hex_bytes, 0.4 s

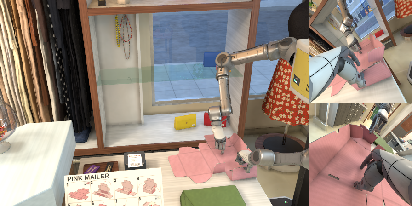R 375 1102 1535, 0 100 -2, 10 -2 -100, 29, tips 13 19 134, 16 81 134, 7 47 78, -11 44 70. L 447 1044 1295, -9 97 21, 29 23 -93, 13, tips 17 -33 120, 18 -76 123, 7 -47 80, -11 -43 71. Base. Camera 1118, -1 45 89, 100 3 0

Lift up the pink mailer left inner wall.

7FF7FC801800800800DD58008008008008008008008008008008008008018C185865566287ED5D7EE84F819800800800800800800800800800800800800
